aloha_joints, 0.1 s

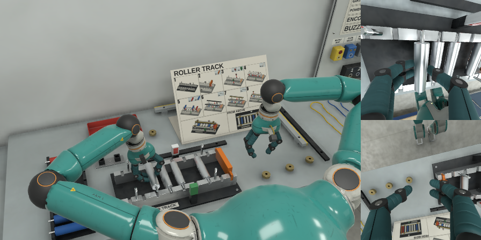R joints 125 76 -70 129 117 -93 3, 358 -155 172, 0 1 -100, 17 98 1, 35, tips 0 -26 145, 12 26 146, -12 26 146. L joints 102 83 -68 117 -72 76 -34, 452 197 81, 0 -26 -97, -1 -97 26, 22, tips 0 20 145, 12 -20 146, -12 -19 147. Torso joints 405. Base. Camera -404 377 1003, 75 -25 -62, -31 -95 0
[1.773, 1.451, -1.191, 2.039, -1.264, 1.331, -0.587, 0.17, 0.000, 0.020, 0.145, 0.012, -0.020, 0.146, -0.012, -0.019, 0.147, 2.176, 1.325, -1.217, 2.249, 2.045, -1.619, 0.047, 0.28, 0.000, -0.026, 0.145, 0.012, 0.026, 0.146, -0.012, 0.026, 0.146, 0.405, 0.000, 0.000, 0.000]

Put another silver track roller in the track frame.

[1.765, 1.444, -1.195, 2.036, -1.272, 1.327, -0.590, 0.06, 0.000, 0.005, 0.140, 0.012, -0.008, 0.142, -0.012, -0.007, 0.143, 2.176, 1.325, -1.217, 2.249, 2.046, -1.619, 0.047, 0.28, 0.000, -0.027, 0.145, 0.012, 0.025, 0.146, -0.012, 0.025, 0.146, 0.405, 0.000, 0.000, 0.000]
